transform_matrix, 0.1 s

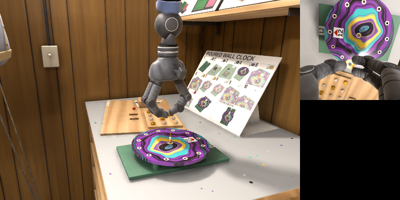R 638 -169 102, 1 1 -100, -100 -9 -1, 10, tips 0 -19 159, 15 13 161, -15 15 160. Camera 384 -804 337, 29 92 -27, 95 -30 0
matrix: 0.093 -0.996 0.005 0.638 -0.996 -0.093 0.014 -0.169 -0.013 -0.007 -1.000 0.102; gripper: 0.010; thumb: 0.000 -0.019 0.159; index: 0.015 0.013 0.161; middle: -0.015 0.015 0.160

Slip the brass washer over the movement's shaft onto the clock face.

matrix: 0.092 -0.996 0.000 0.630 -0.996 -0.092 0.007 -0.211 -0.007 -0.001 -1.000 0.103; gripper: 0.000; thumb: 0.000 -0.016 0.157; index: 0.015 0.012 0.160; middle: -0.015 0.012 0.158
